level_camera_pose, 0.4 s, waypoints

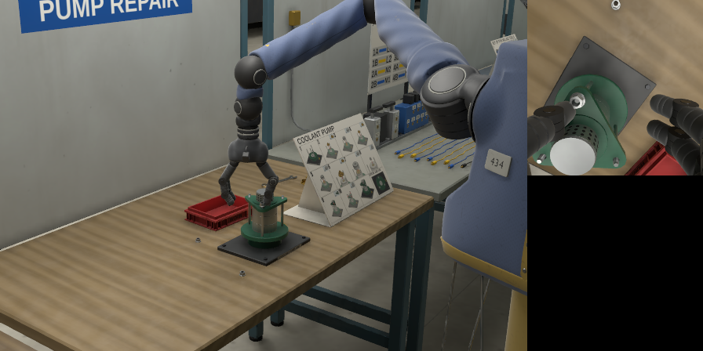R -39 717 1918, 0 100 0, -99 0 12, 79, tips 0 -55 177, 15 47 178, -15 47 178. Base. Camera 883, 0 32 95, 100 -1 0
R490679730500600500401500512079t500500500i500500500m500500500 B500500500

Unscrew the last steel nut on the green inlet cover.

R496679726499600500401499512067t500512499 B500500501
